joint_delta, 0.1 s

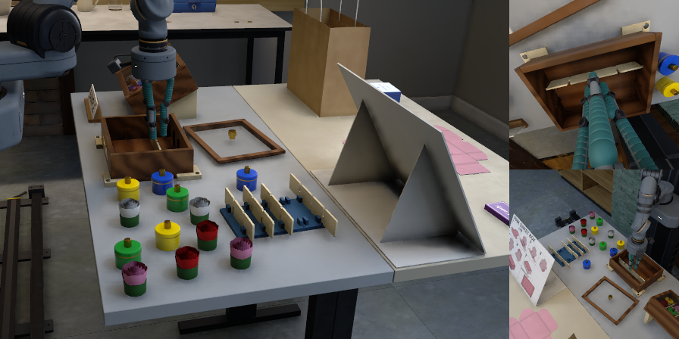R joints -14 -22 31 133 -7 19 3, 440 199 871, 1 -1 -100, 51 -86 1, 20. Torso joints 773. Base. Camera 231 -1197 1435, 28 86 -42, 96 -29 5

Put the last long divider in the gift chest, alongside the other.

R527508455478488580437503 B500500500
